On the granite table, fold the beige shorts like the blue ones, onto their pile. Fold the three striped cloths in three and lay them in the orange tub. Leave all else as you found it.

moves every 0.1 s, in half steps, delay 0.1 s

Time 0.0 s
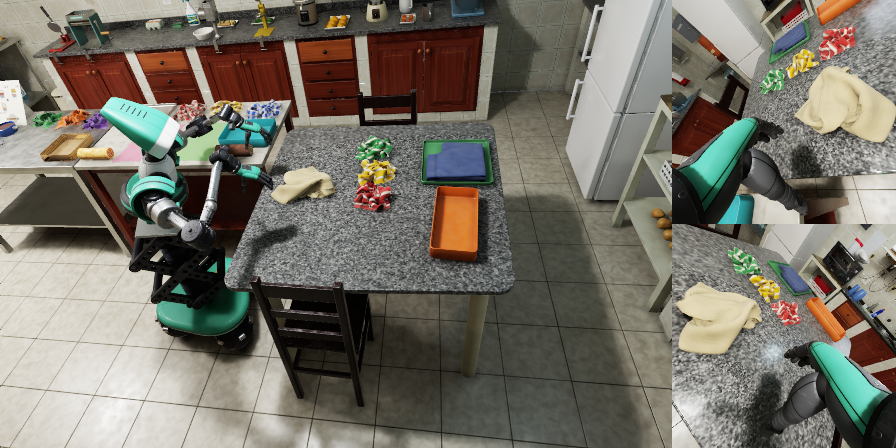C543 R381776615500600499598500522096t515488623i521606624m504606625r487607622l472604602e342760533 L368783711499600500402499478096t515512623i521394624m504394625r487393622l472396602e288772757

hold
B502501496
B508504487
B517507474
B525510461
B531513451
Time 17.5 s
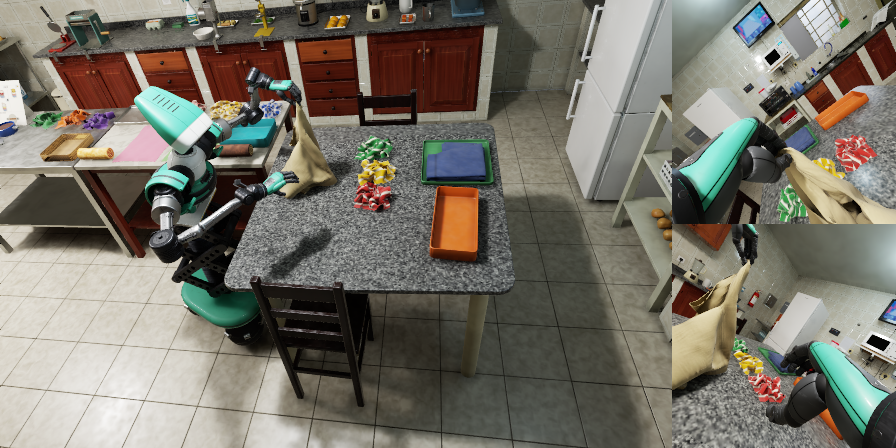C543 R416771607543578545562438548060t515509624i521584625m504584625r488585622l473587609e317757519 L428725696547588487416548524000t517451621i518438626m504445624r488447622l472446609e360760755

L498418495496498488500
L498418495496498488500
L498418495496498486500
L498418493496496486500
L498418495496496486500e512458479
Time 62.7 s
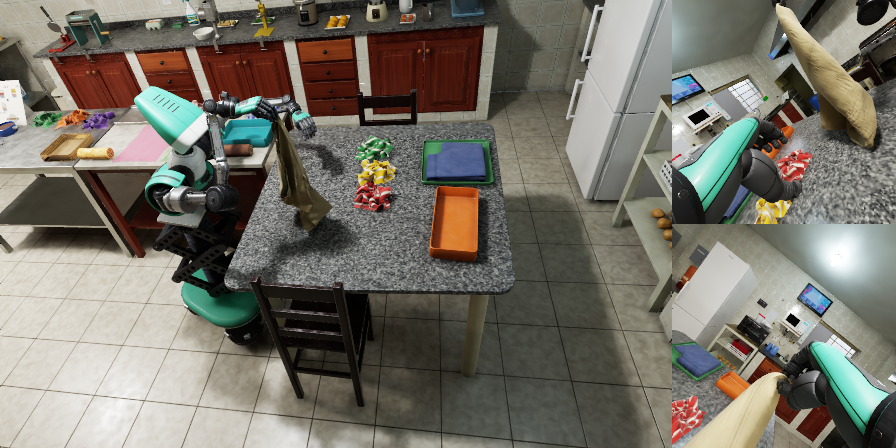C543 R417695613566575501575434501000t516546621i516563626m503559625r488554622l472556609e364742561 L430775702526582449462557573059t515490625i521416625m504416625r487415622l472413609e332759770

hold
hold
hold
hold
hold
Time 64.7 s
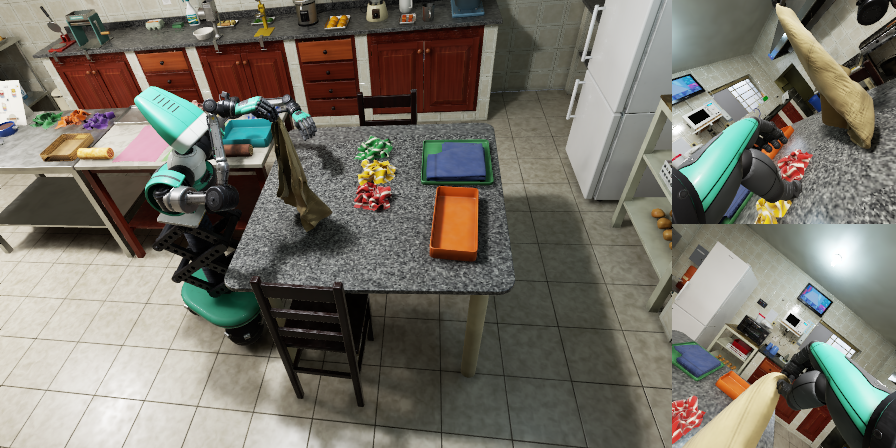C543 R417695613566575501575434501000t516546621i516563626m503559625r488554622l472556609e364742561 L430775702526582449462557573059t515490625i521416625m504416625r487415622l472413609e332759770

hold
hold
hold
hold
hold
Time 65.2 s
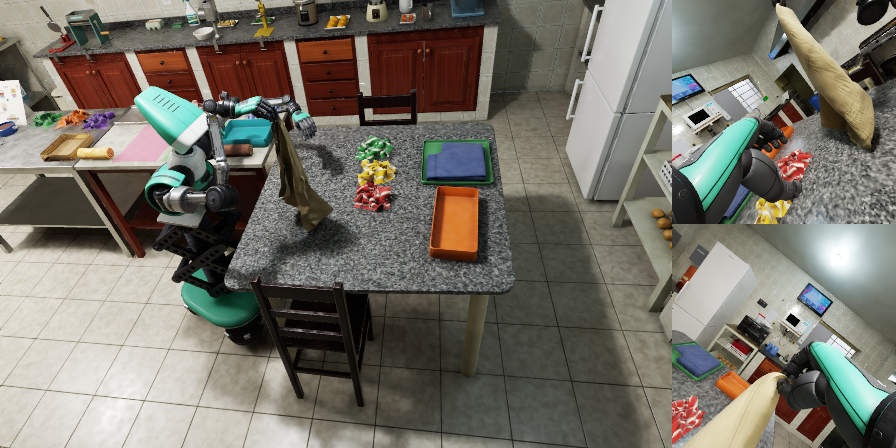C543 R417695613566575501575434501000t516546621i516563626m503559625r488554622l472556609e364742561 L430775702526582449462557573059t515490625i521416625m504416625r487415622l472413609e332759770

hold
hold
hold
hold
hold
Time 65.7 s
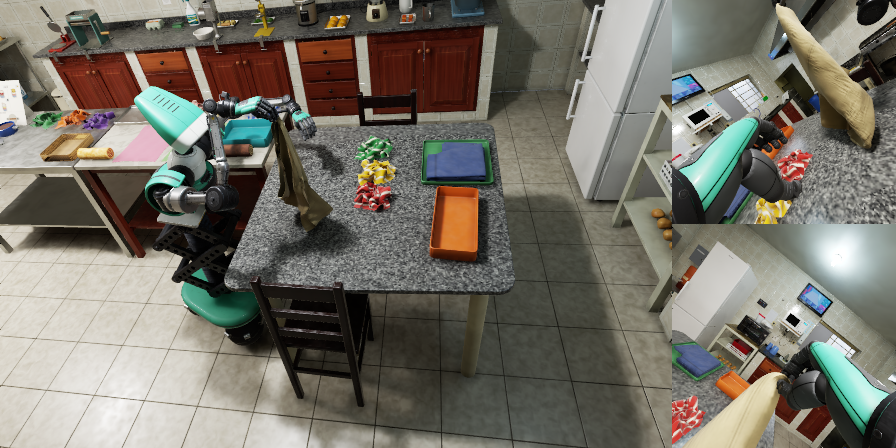C543 R417695613566575501575434501000t516546621i516563626m503559625r488554622l472556609e364742561 L430775702526582449462557573059t515490625i521416625m504416625r487415622l472413609e332759770

hold
hold
hold
hold
hold
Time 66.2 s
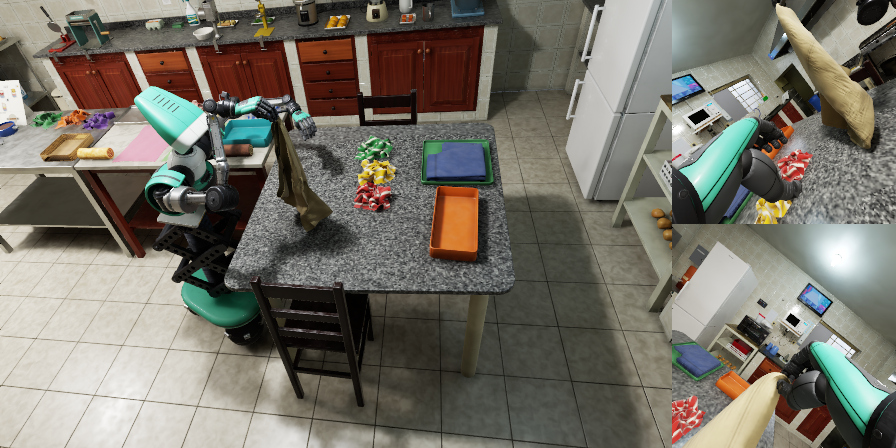C543 R417695613566575501575434501000t516546621i516563626m503559625r488554622l472556609e364742561 L430775702526582449462557573059t515490625i521416625m504416625r487415622l472413609e332759770

hold
hold
hold
hold
hold
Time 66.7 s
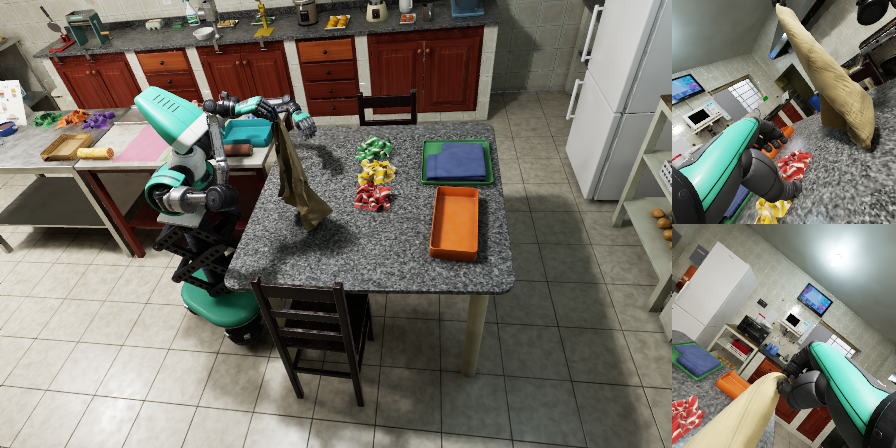C543 R417695613566575501575434501000t516546621i516563626m503559625r488554622l472556609e364742561 L430775702526582449462557573059t515490625i521416625m504416625r487415622l472413609e332759770

hold
hold
hold
hold
R498498499500504500500
R499498497502508501500
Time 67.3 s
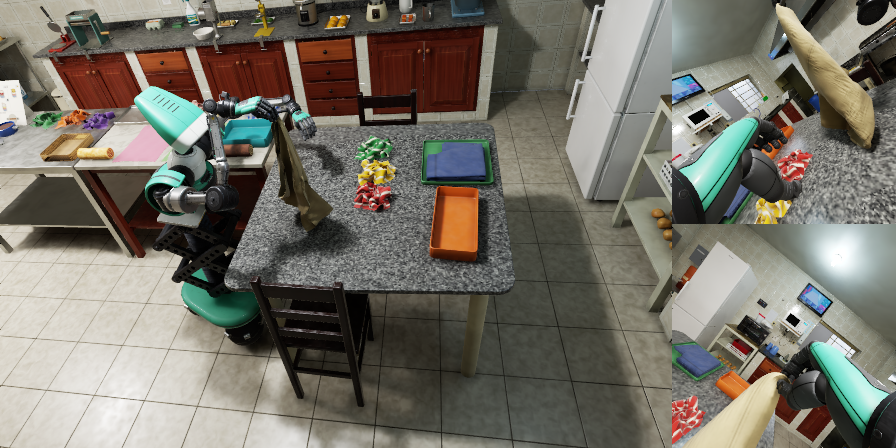C543 R417695613566575501575434501000t516546621i516563626m503559625r488554622l472556609e364742561 L430775702526582449462557573059t515490625i521416625m504416625r487415622l472413609e332759770

R499498497502514501500
R499496497501518503500
R498496499501518503500
R499496497503518503500
R499498497503518503500
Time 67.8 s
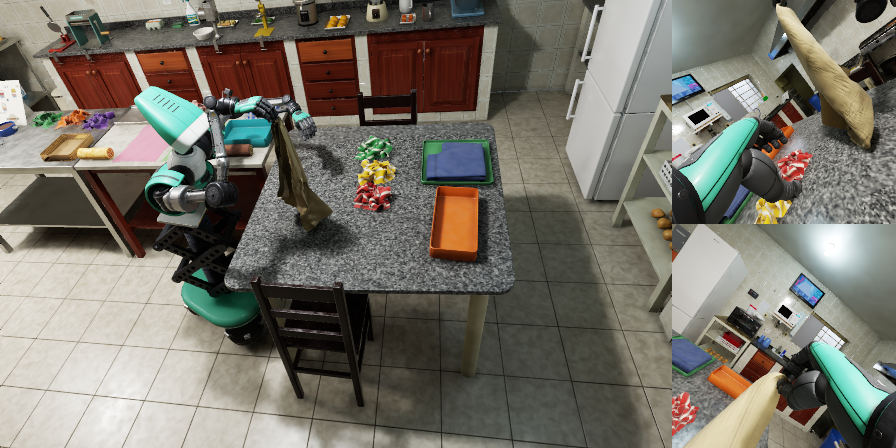C543 R417695613564576494576435491000t515546621i516563626m503559625r488554622l472556609e364739563 L430775702526582449462557573059t515490625i521416625m504416625r487415622l472413609e332759770

R499496497501520503500
R499496497501520503500
R501496498501518503500e495478507
R500496500503518503500e491470501 Le500500500
R499496497503518503500e483462494
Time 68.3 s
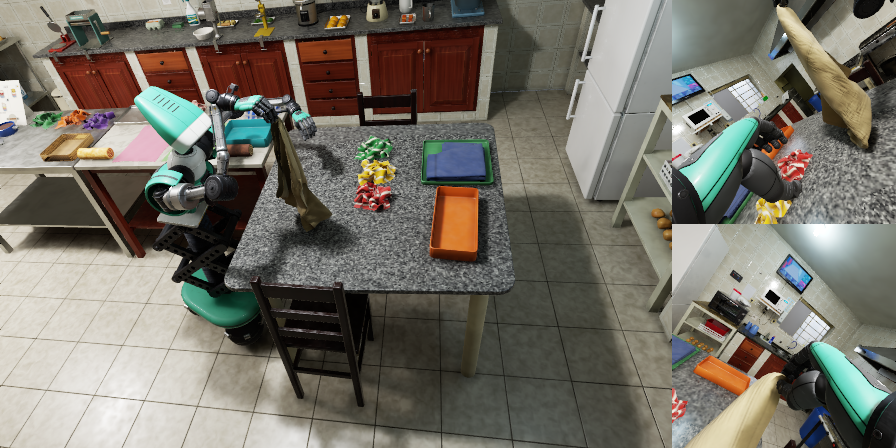C543 R417695612560578485575438478000t515546621i516563626m503559625r488554622l472556609e364734567 L430775702526582449462557573059t515490625i521416625m504416625r487415622l472413609e332759770

R499496497501518503500e476454489
R499496496501518503500e471448487
R499496496503518503500e467446490
R499494497503518503500e468446499
R499496497504518501500e471454503
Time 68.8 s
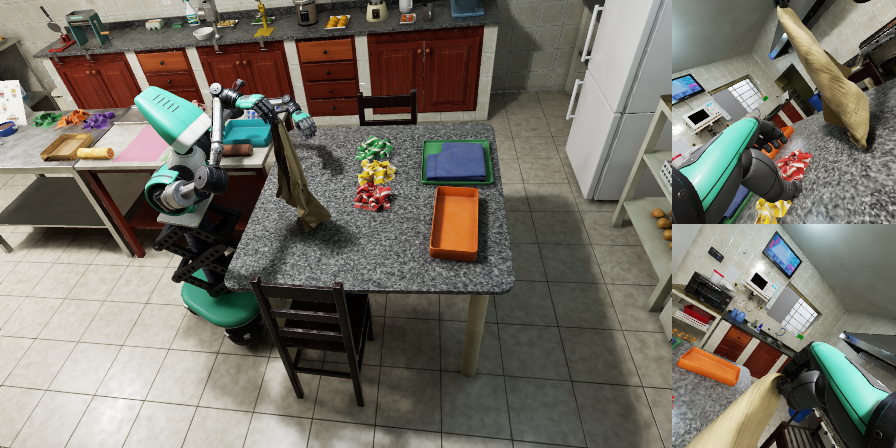C543 R417695611555580477572441465000t515546621i516563626m503559625r488554622l472556609e358722565 L430775702526582449462557573059t515490625i521416625m504416625r487415622l472413609e332759770

R499496497502518501500e472456507
R499496496501518503500e473458511
R499494496503518503500e473458516
R499496497503518503500e474460518
R499496497501518503500e476464521
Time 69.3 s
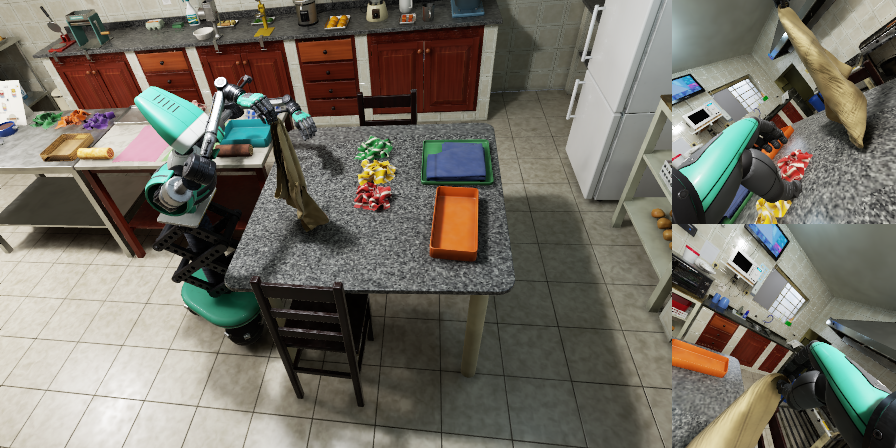C543 R417694609548582470567443452000t515546621i516563626m503559625r488554622l472556609e351711567 L430775702526582449462557573059t515490625i521416625m504416625r487415622l472413609e332759770

R499496497501518503500e476466525
R501496498503520503500e478472526
R501496496503520503500e479472529
R499496497501518503500e481474529
R499496497502518501500e481476529
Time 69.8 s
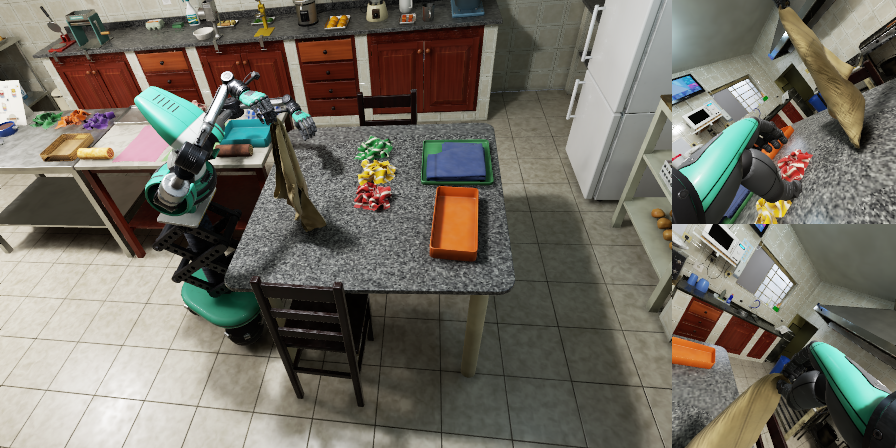C543 R417694608540584465559447440000t515546621i516563626m503559625r488554622l472556609e345703573 L430775702526582449462557573059t515490625i521416625m504416625r487415622l472413609e332759770

R499496497502518501500e482480532
R501496498503518503500e485482537
R501496496503518503500e487484538
R499496496501518503500
R499496496501518503500
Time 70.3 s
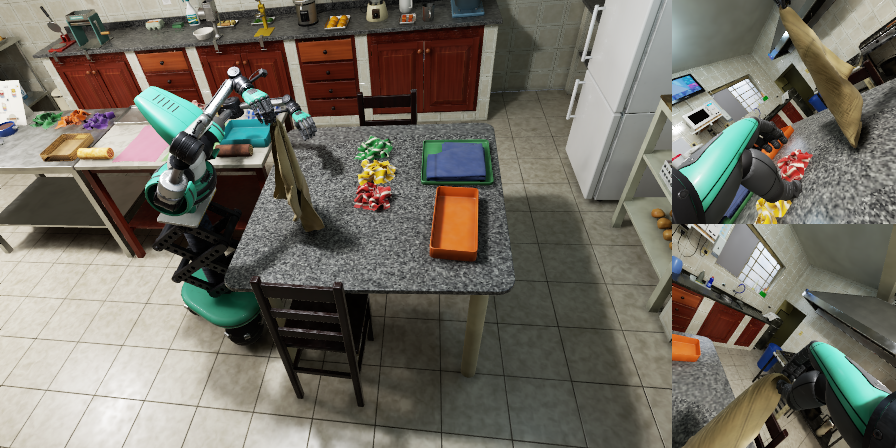C543 R417694607532586461550449430000t515546621i516563626m503559625r488554622l472556609e341697582 L430775702526582449462557573059t515490625i521416625m504416625r487415622l472413609e332759770

R499496496501518503500
R501496498501518503500
R501496498501518503500
R499496497502518501500
R499496496502516501500
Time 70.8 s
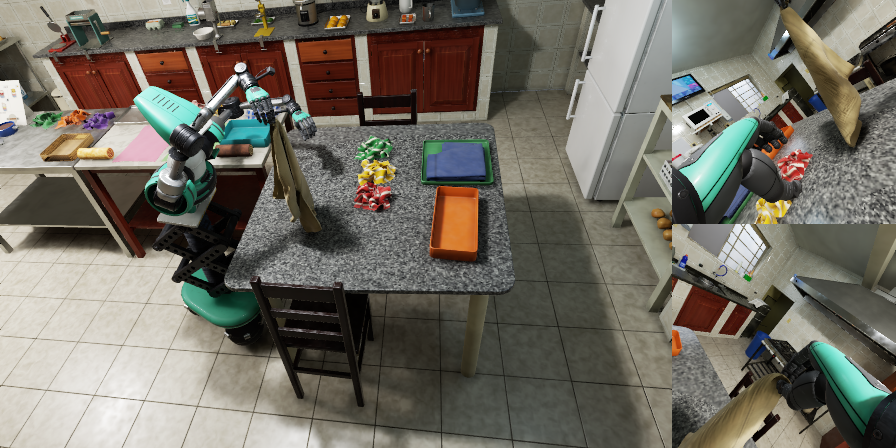C543 R417694606523588457540452422000t515546621i516563626m503559625r488554622l472556609e339696592 L430775702526582449462557573059t515490625i521416625m504416625r487415622l472413609e332759770

R499496497502512501500
hold
hold
hold
hold
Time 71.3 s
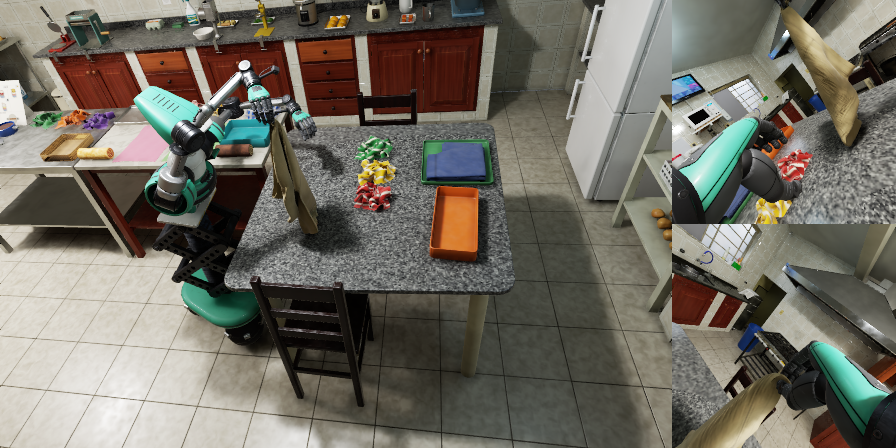C543 R417693606518588457533453418000t515546621i516563626m503559625r488554622l472556609e339696598 L430775702526582449462557573059t515490625i521416625m504416625r487415622l472413609e332759770

hold
hold
hold
hold
hold
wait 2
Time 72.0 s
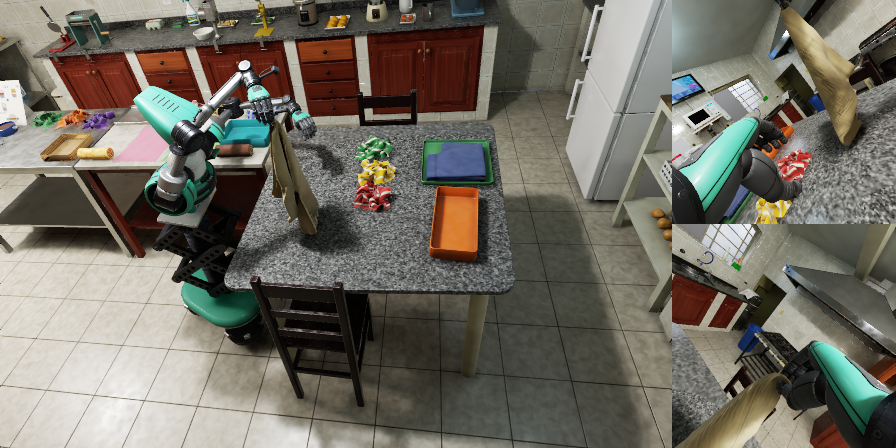C543 R417693606518588457533453418000t515546621i516563626m503559625r488554622l472556609e339696598 L430775702526582449462557573059t515490625i521416625m504416625r487415622l472413609e332759770

hold
hold
hold
hold
hold
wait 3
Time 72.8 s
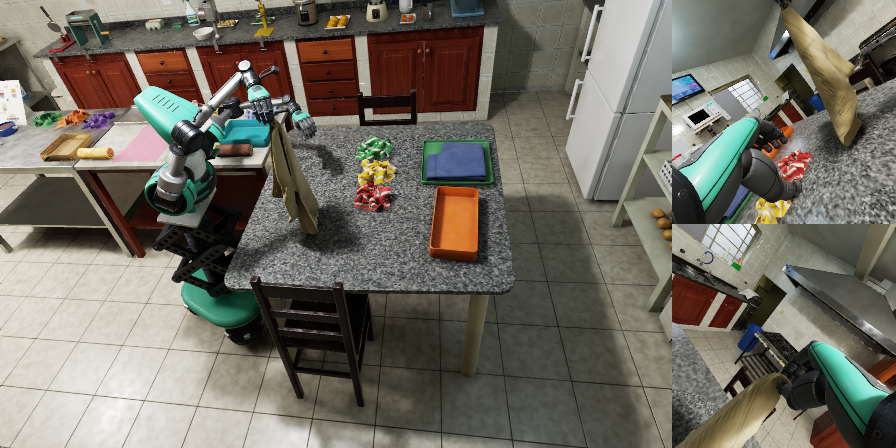C543 R417693606518588457533453418000t515546621i516563626m503559625r488554622l472556609e339696598 L430775702526582449462557573059t515490625i521416625m504416625r487415622l472413609e332759770

hold
hold
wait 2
L489496488503500497500
L478494473509502493500
L463492455515504488500
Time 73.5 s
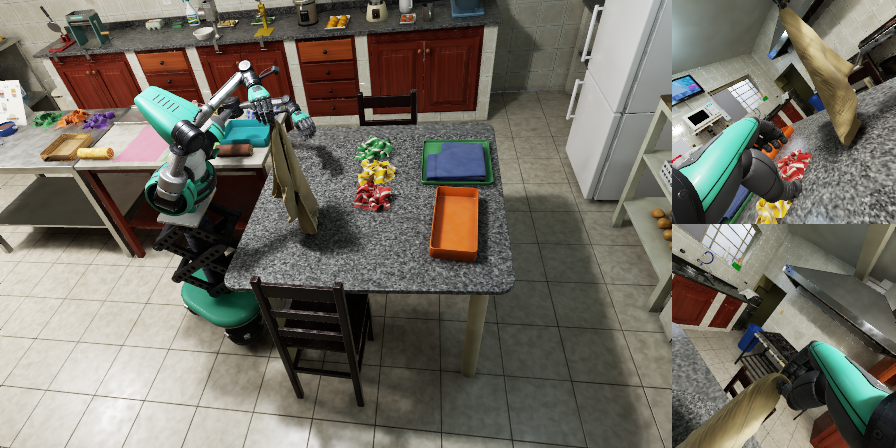C543 R418693606518588457533453418000t515546621i516563626m503559625r488554622l472556609e339696598 L429775701527583451463556574059t515490625i521416625m504416625r487415622l472413609e332758770

L453490441517506487500r500501500l500501500
L449488435518506485500t500499500i500501500
L449488433518506485500t500501500i499500500
L451490434518504485500t500496500i500503500m500502500
L454490433518504485500t500499500i500501500m500501500
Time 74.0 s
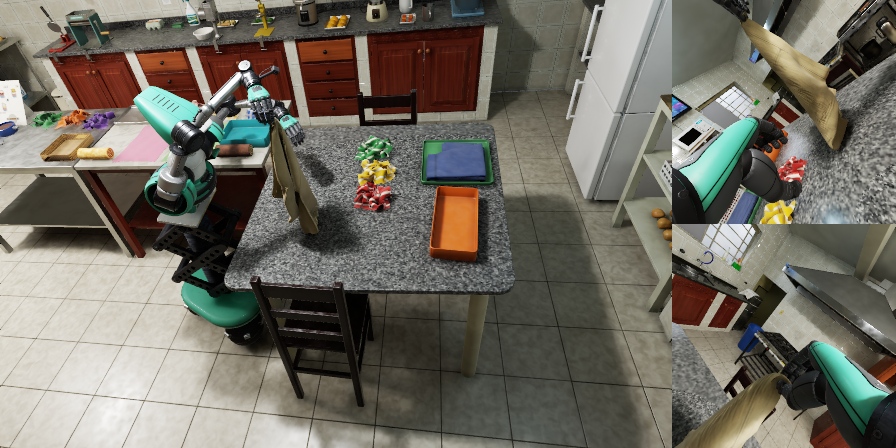C543 R417693606518588457533453418000t515546621i516563626m503559625r488554622l472556609e339696598 L418772686535586462473548584059t515490625i521416625m504416625r487416622l472414609e328756771

L456490431518506485500t500495500i500503500m500502500
L457492430520506486500t500500499i500501500r500501500l500501500
L460492428520506486500t500501500i500499500m500501500e548512485
L462490427520506486500t500502500i500499500
L463492425519504483500m500499500
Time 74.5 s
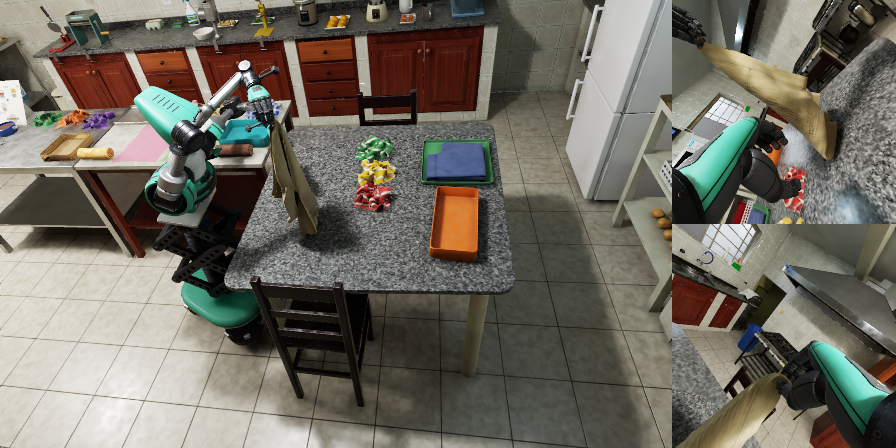C543 R417693606518588457533453418000t515546621i516563626m503559625r488554622l472556609e339696598 L407770668545586475483535592055t515488624i521418625m504418625r487417622l472415609e335758769

L463494425517502483500
L465492426515500482500
L465490426513500481500
L465492426512500483500
L467492427512500483500e583496428
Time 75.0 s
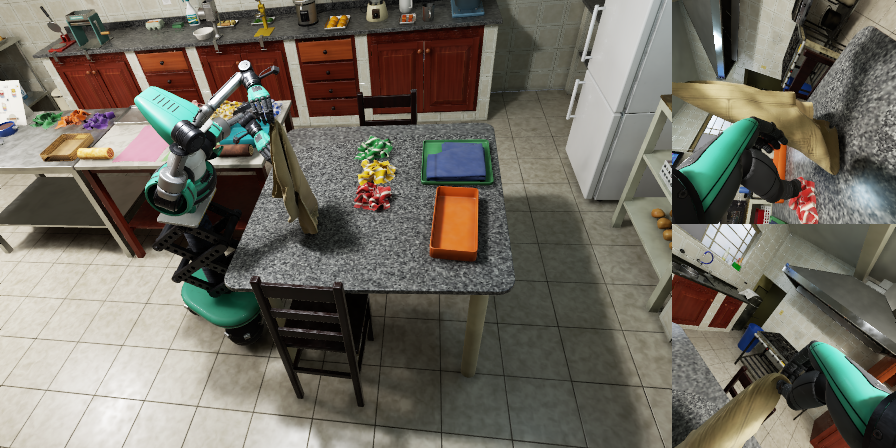C543 R417693606518588457533453418000t515546621i516563626m503559625r488554622l472556609e339696598 L399768650558581487489524596056t515489625i521418625m504417625r487417622l472415609e354761759

L467492425515500482500e583486417
L468494423515500482500e578480405
L471494422515500482500e571474396
L472496422515500482500
L477496422515500482500
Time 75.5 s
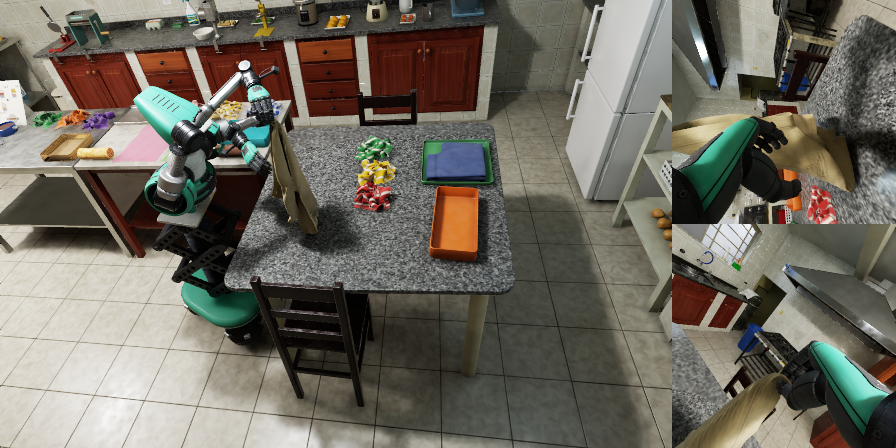C543 R417693606518588457533453418000t515546621i516563626m503559625r488554622l472556609e339696598 L391766630570572497491512599056t515489625i521418625m504417625r487417622l472415609e375758737

L479498421512500483500
L486500421510500484500
L494502421509500486500
L507502422508498488500
L514502424506498489500
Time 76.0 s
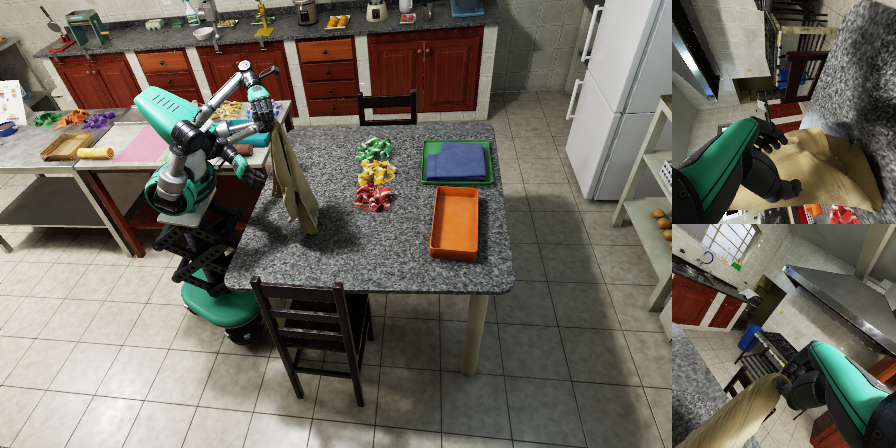C543 R417693606518588457533453418000t515546621i516563626m503559625r488554622l472556609e339696598 L389766610579562505491503600056t515489625i521418625m504417625r487417622l472415609e384751709

L515502440503498492500
L514502456502500494500e498488463
L508500477
hold
hold
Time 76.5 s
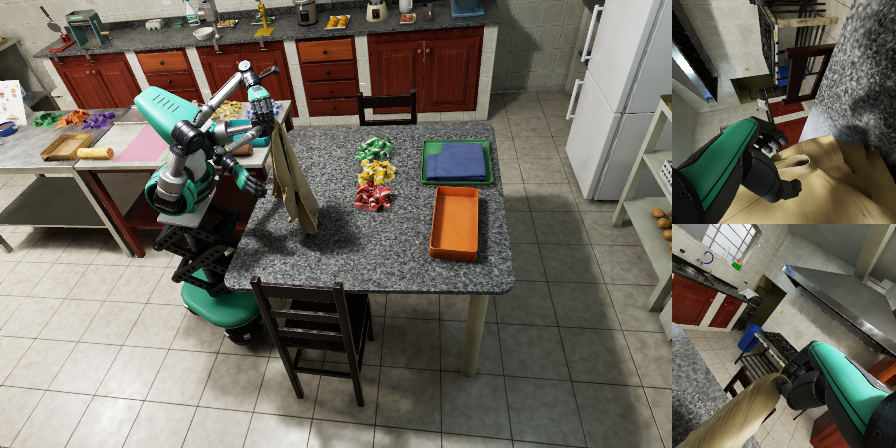C543 R417693606518588457533453418000t515546621i516563626m503559625r488554622l472556609e339696598 L392767598582557508490500600056t515489625i521418625m504417625r487417622l472415609e384747695

hold
L504504499t500499500
L513508500r500501500l500501500
L521514501t500495500i500503500m500502500
L527518503t500498500i500502500r500502500l500501500
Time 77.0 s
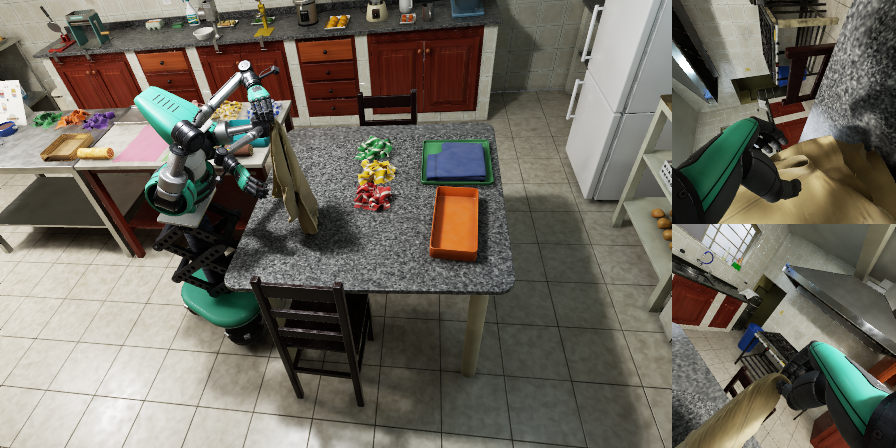C543 R417693606518588457533453418000t515546621i516563626m503559625r488554622l472556609e339696598 L394768598582557508490500600056t515488625i521418625m504417625r487417622l472416609e384748696

L529520502t500493500i500504500m500502500l500501500
L530518500t500500499i500501500m500502500r500502500l500501500
L528518499t500501500l500501500
L527520501t500502500l500501500
L523516502
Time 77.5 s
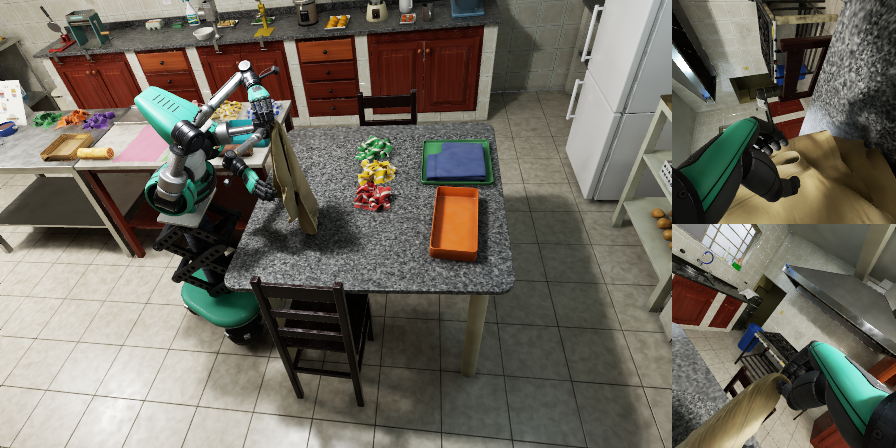C543 R417693606518588457533453418000t515546621i516563626m503559625r488554622l472556609e339696598 L401773598582557508490500600050t515485624i521421625m504420626r488420622l472418609e385751699

L516510502
L508504501
hold
hold
L498500499t500497500i500503500m500503500r500503500l500502500
Lt500495500m500502500r500504500l500504500
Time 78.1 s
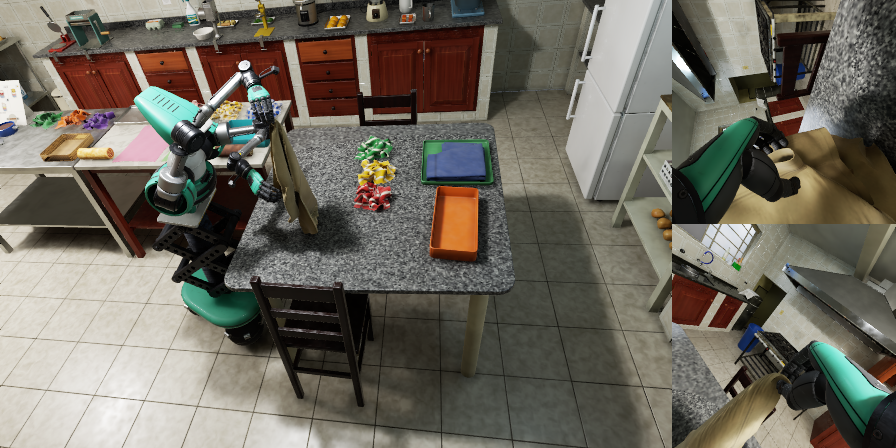C543 R417693606518588457533453418000t515546621i516563626m503559625r488554622l472556609e339696598 L405775599582557508490500600050t515486624i521421625m504420626r488420622l472418609e385753700

Lt501483497i500509499m500505499
Lt500498500i500502500m500501500
Lt501489498i500507499m500505499r500504500l500504500
Lt499504501i500501500m500502500r500503500l500501500
Lt500497500i500503500r500503500l500503500
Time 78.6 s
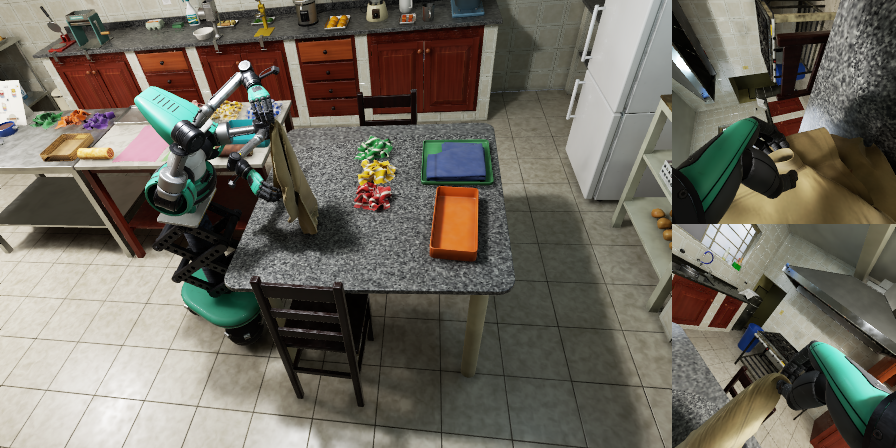C543 R417693606518588457533453418000t515546621i516563626m503559625r488554622l472556609e339696598 L404775599582557508490500600032t516474623i521429625m504426625r488425622l472424609e385753700

Lt499505501i500499500m500501500
Lt500501501i500501501m500502501r500503500
Lt500500501i500502500m500504500r500504500l500504500
Lt500501500i500499500m500499500
Lt501491498i500504499m500502499
Lt500497500i500502500m500502500r500503500l500502500
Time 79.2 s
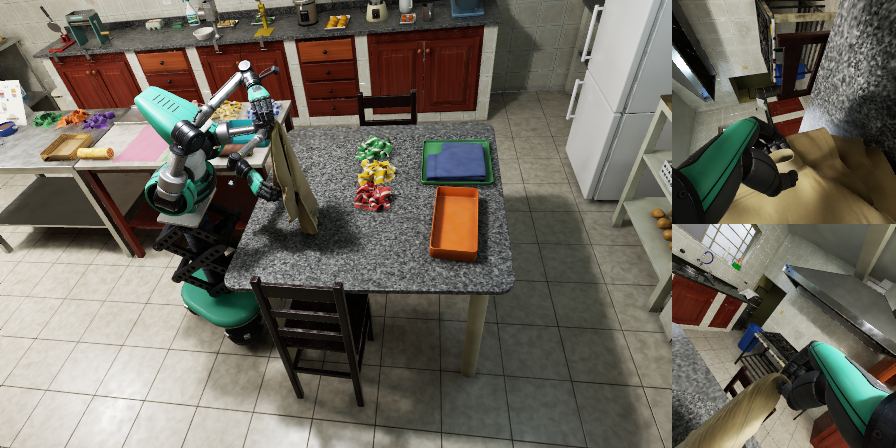C543 R417693606518588457533453418000t515546621i516563626m503559625r488554622l472556609e339696598 L404775599582557508490500600032t515476624i521430625m504428625r488431622l472428609e385753700

Lt500497500i500504500m500504500r500504500l500504500
Lt499500501i500503501m500504501
Lt500501500i500500501m500502500
Lt501486496i500507498m500503499r500503500l501504500
Lt503472490i500514495m500507497r500504500l500504500
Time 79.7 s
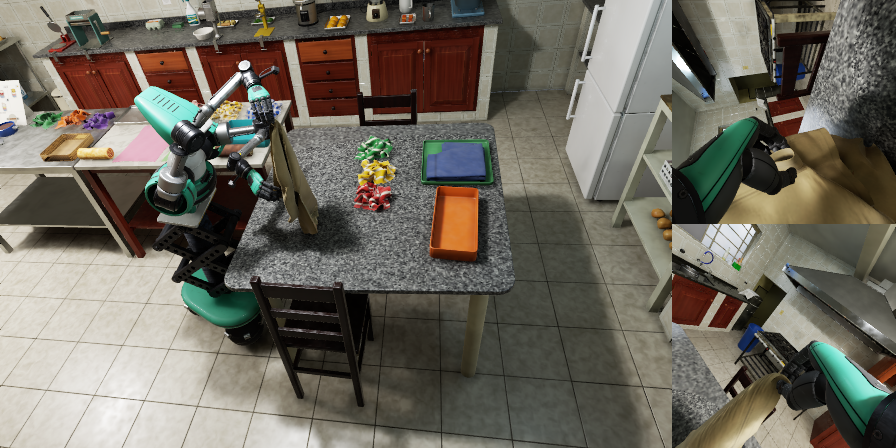C543 R417693606518588457533453418000t515546621i516563626m503559625r488554622l472556609e339696598 L404775599582557508490500600024t515472624i521434626m504433625r488435622l472432609e385753700

Lt503467486i499517494m500509497
Lt503475488i499514495m500508498l500502500
Lt503479489i499514495m500506499r500502500l500502500
Lt504479489i500516494m500505499r500503500l500503500
Lt504478488i500518493m501506498r500504500l500504500
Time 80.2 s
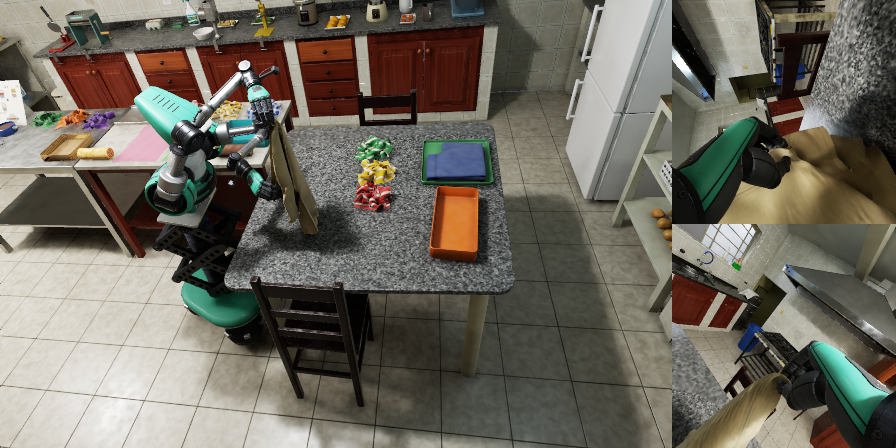C543 R417693606518588457533453418000t515546621i516563626m503559625r488554622l472556609e339696598 L404775599582557508490500600000t515453619i521440624m504441623r488439622l472437609e385753700

Li499519493m501506498
Lt504478488m501507498r500503500l500503500
Li498519493
Lt505477487i498520492m500508497r500502500l500502500
Lt505476487r500502500
Li498521492l501502500
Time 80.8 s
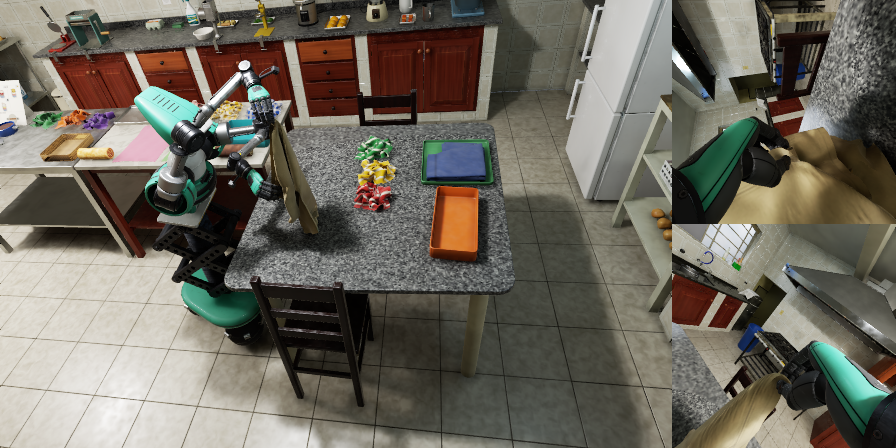C543 R417693606518588457533453418000t515546621i516563626m503559625r488554622l472556609e339696598 L404775599582557508490500600000t515453620i522441625m505441624r488444622l472442609e385753700

Lm501509496
Lt506476486i501522491r500501500
Lt506475486m500510496r500502500l500501500
Li497521491
Ll500501500
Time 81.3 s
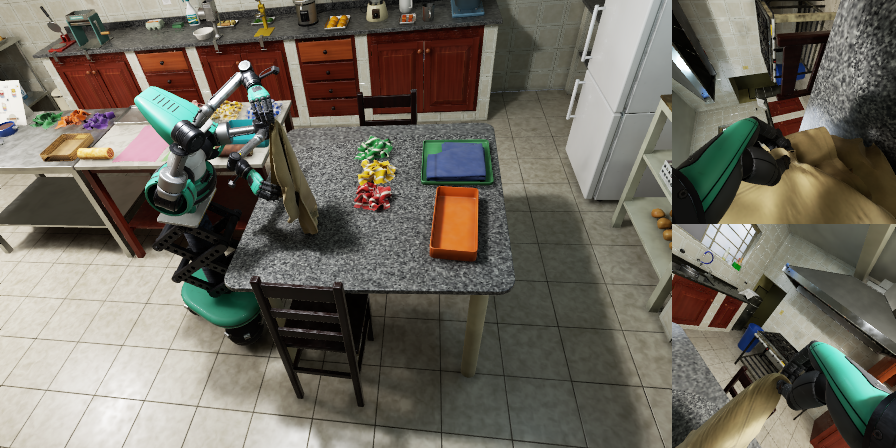C543 R417693606518588457533453418000t515546621i516563626m503559625r488554622l472556609e339696598 L404775599582557508490500600000t515452620i527444625m504441625r488446622l473444610e385753700

Lt506476486m501511495l500501500
Li501521491r500501500l500501500
Lm502513494
hold
Ll500501500
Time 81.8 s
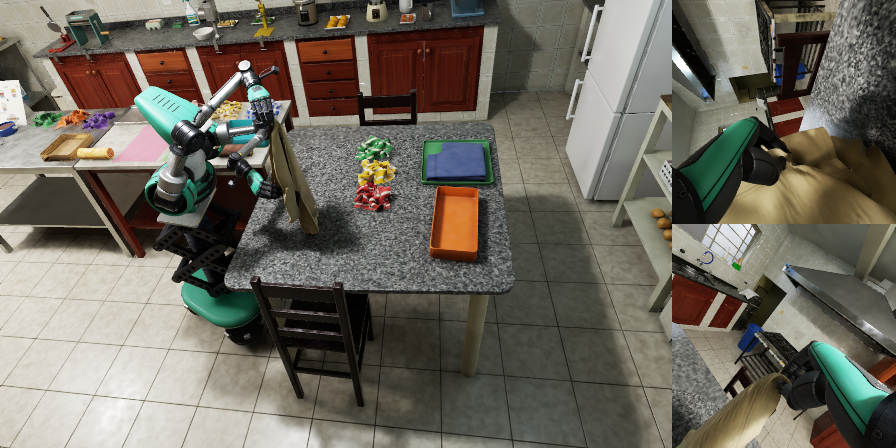C543 R417693606518588457533453418000t515546621i516563626m503559625r488554622l472556609e339696598 L404775599582557508490500600000t508450619i517442625m502440626r488447622l473445610e385753700

hold
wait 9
R497498497500498500500 L498492512499502504500
R496498492500496500500 L498486525498504506500
R494496487500492500500 L497478539495508509500
R492496487500490500500 L495472549494510511500
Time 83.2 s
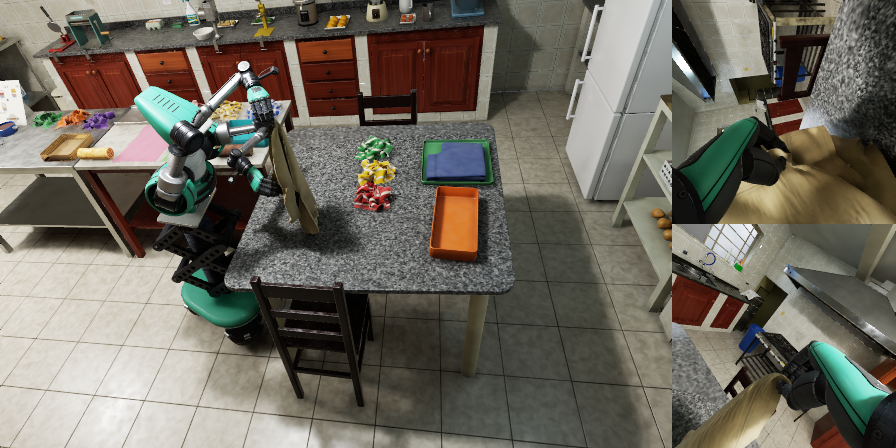C543 R417694605519588457535453419000t515546621i516563626m503559625r488554622l472556609e338696597 L404774602580559505493501600000t508450619i517442625m502440626r488448622l472446610e385753703

R493496485500488500500 L496468554494510511500e489494573
R493496485500488500500 L498466554494510511500t511476486
R491496484500488500500 L498464552493510513500
R491498484500488500500 L500466553493512513500
R493498485500488500500 L501466551493512513500
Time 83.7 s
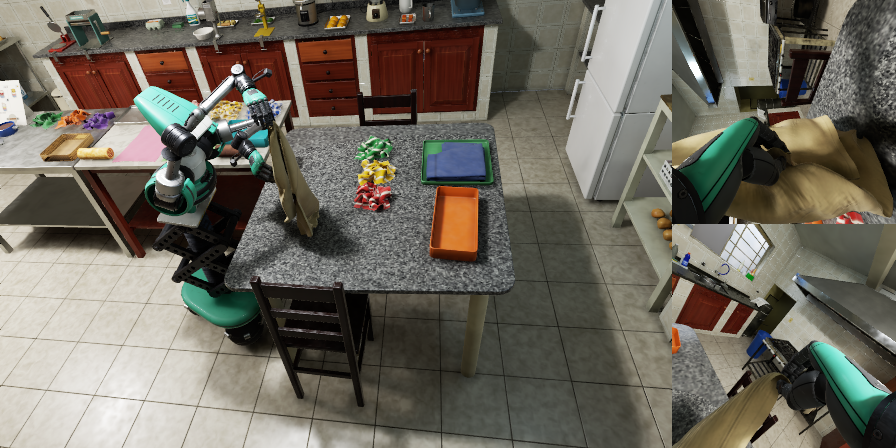C543 R416693601523588459544453423000t515546621i516563626m503559624r488554622l472556609e334693587 L403766615574567494502507600000t508450619i517442625m502440626r488448622l472446610e382753721

R493498485500488500500 L503464552493510513500
R490498486502488501500 L503462550493510513500
R490498486502488501500 L503462550493510513500
R490498486500488500500 L504460548493510513500
R490498486500488500500 L507460547493510513500
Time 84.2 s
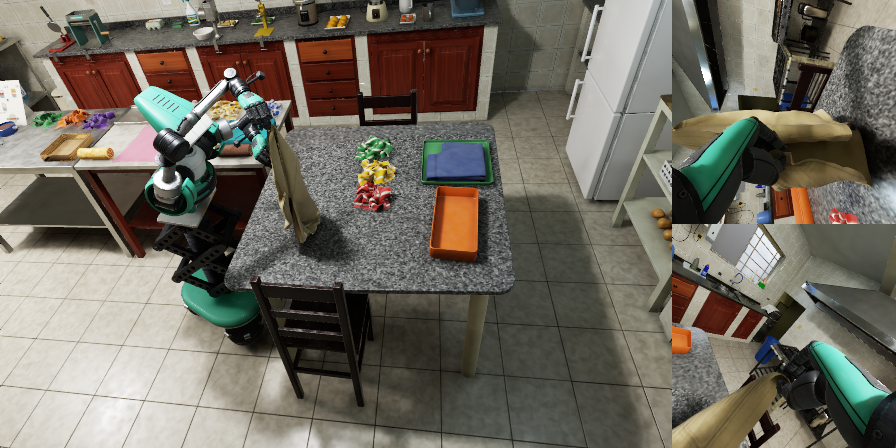C543 R414693597527589462552453429000t516546621i516563626m503559624r488554622l472556609e330692578 L404757627565574482510514598000t508450619i517442625m502440626r488448622l473446610e375754736

R490498486500490500500 L509460546493508513500
R490498486500490500500 L509458546493508513500e478496531
R489500488500490500500 L510458544493506513500e480492527
R489500488500490500500e496510464 L510456544493506513500
R489500488500490500500e501514462 L510456544493506513500
